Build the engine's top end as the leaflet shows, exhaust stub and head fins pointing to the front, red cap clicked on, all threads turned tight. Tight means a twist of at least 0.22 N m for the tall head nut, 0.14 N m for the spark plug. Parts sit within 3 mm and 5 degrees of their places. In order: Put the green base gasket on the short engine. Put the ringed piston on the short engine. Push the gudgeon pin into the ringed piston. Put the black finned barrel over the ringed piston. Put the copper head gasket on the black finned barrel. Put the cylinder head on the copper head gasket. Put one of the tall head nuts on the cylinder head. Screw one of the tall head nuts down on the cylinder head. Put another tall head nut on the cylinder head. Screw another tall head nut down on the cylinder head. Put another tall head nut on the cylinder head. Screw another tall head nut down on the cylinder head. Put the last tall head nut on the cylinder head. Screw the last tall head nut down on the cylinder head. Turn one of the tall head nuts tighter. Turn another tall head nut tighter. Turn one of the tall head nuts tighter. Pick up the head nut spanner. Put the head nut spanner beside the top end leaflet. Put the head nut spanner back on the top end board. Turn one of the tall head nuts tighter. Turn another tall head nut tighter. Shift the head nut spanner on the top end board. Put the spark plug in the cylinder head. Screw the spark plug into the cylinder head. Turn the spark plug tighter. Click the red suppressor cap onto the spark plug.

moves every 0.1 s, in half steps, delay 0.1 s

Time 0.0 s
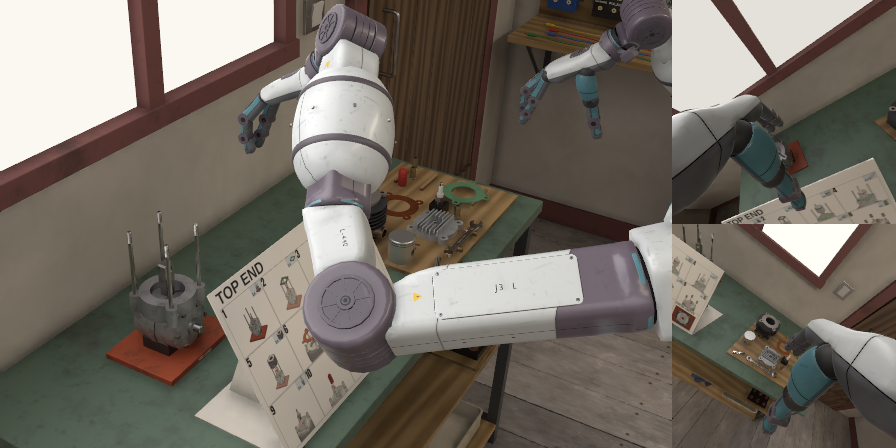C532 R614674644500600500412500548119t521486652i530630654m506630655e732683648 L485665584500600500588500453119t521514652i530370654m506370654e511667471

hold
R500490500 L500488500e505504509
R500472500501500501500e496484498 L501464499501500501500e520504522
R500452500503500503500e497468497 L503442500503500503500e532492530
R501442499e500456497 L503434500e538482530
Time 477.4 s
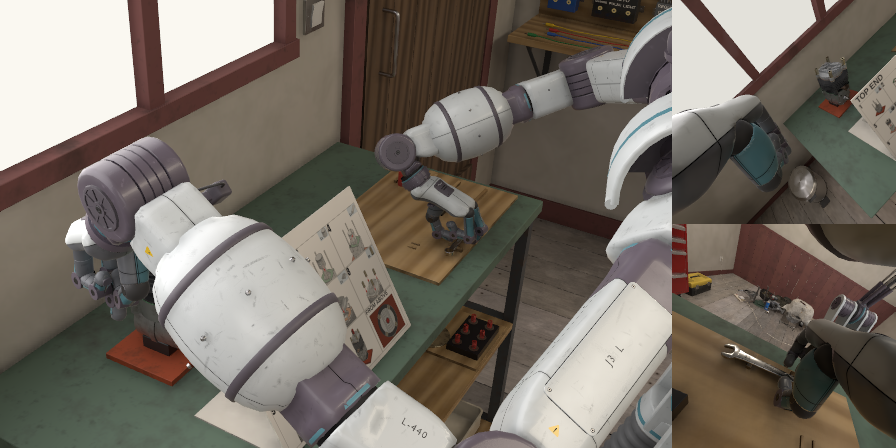C532 R574755661518598501583485447008t524538633i526579635m509554592e640668686 L437661463500600500567500426000t529445600i526439654m508445593e537657387

R500458500
R500456500
R501466499e503476508
R500482500e499480507
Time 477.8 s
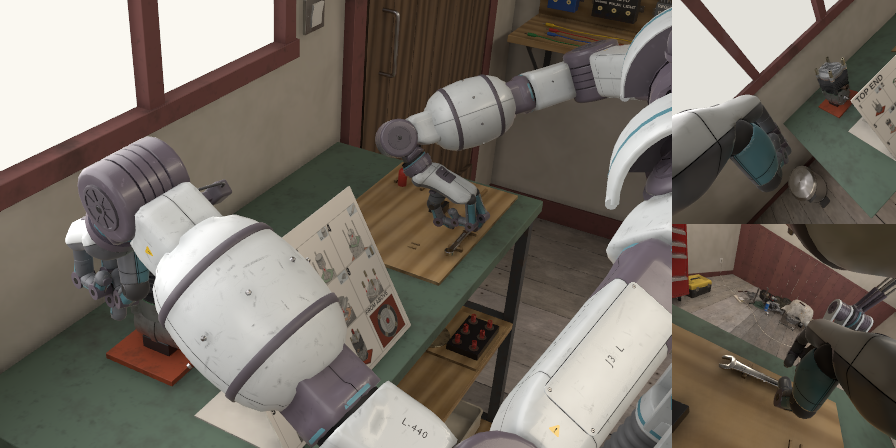C532 R575746661518598502583485447008t524538633i526579635m509554592e641665687 L437661463500600500567500426000t529445600i526439654m508445593e537657387

hold
hold
R500498500
hold
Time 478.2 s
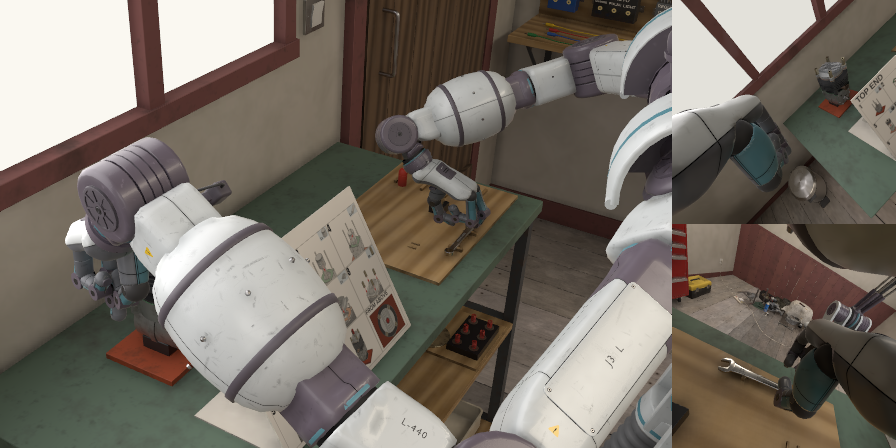C532 R575745661518598501583485447008t524538633i526579635m509554592e641662688 L437661463500600500567500426000t529445600i526439654m508445593e537657387

hold
R487492499500510503500
R473480497500522506500
R461468495503530508500
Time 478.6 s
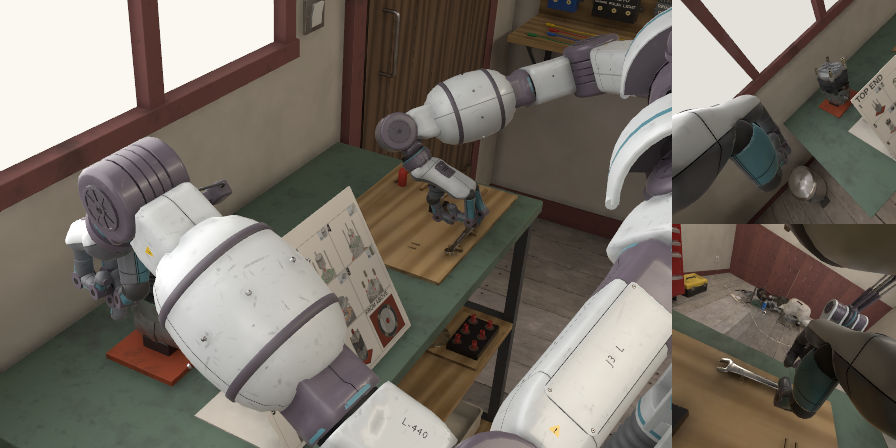C532 R573744661517599501581486443008t524538633i526579635m509554592e641662688 L437661463500600500567500426000t529445600i526439654m508445593e537657387

R456464492503536511500
R454464491503538511500
R453462493502538510500
R453462493501538511500
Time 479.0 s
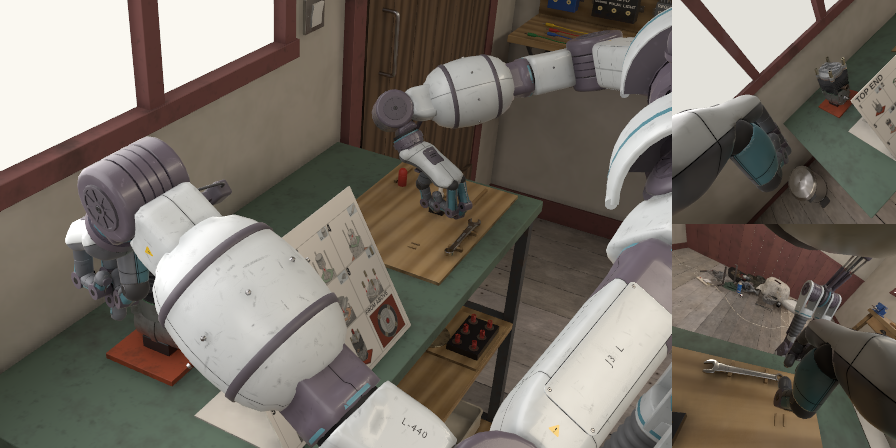C532 R563736659510599500565493424008t524538633i526579635m509554592e642660689 L437661463500600500567500426000t529445600i526439654m508445593e537657387

R450462493502538513500
R447460490503538511500
R441456485502538510500
R431450481500540508500
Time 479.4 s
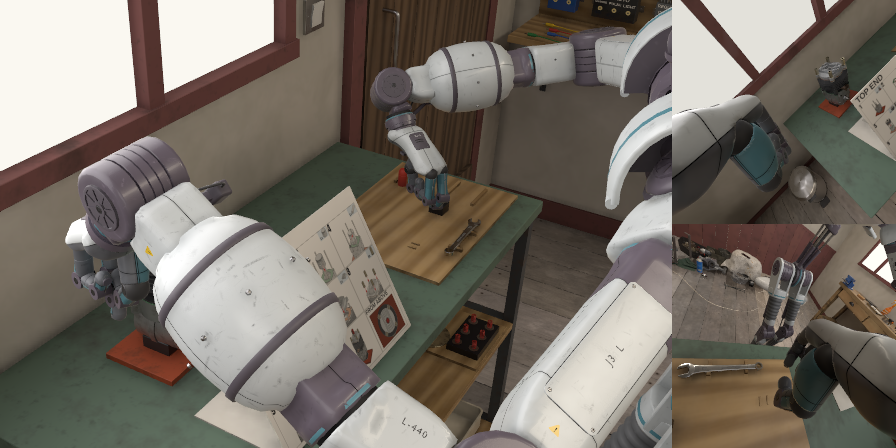C532 R552728657503600501542499409008t524538633i526579635m509554592e643658689 L437661463500600500567500426000t529445600i526439654m508445593e537657387

R424448477500540506500
R415444475500540503500e462500498
R409444470499540501500e452500497
R406440470499540501500
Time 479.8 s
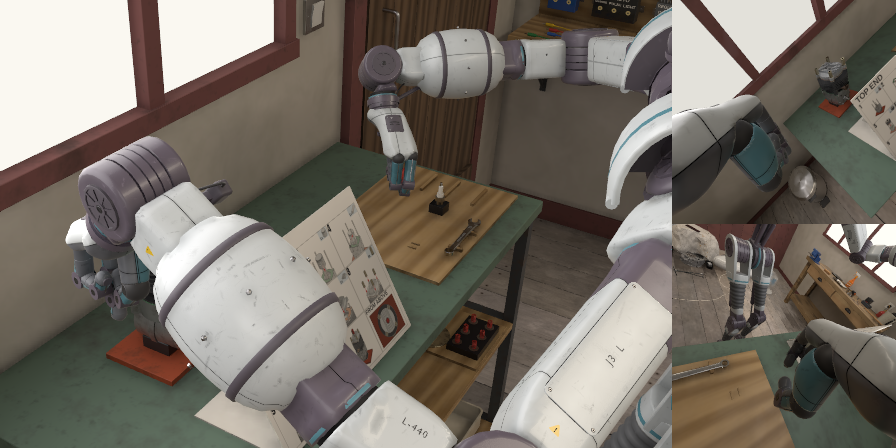C532 R536716652501600501514500401008t524538633i526579635m509554592e637658689 L437661463500600500567500426000t529445600i526439654m508445593e537657387

R408442468499540501500
R408440468500540503500
R408440468501540501500
R405440468501540501500
